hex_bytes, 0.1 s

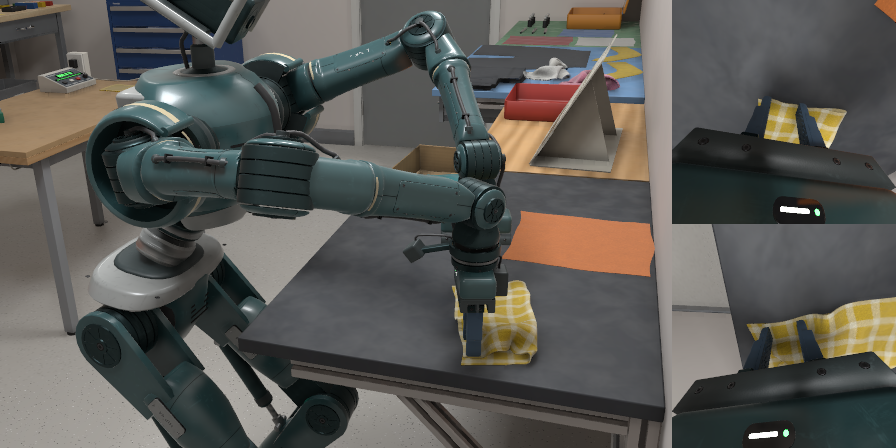R 176 564 940, 0 100 0, 7 0 100, 35. L 210 564 1133, 0 100 -1, 99 0 -12, 36. Base. Camera 1358, -1 37 93, 100 4 0

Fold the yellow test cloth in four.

7FE7EB8007FD80C8009D87F57EC8007FD815802A39800800800
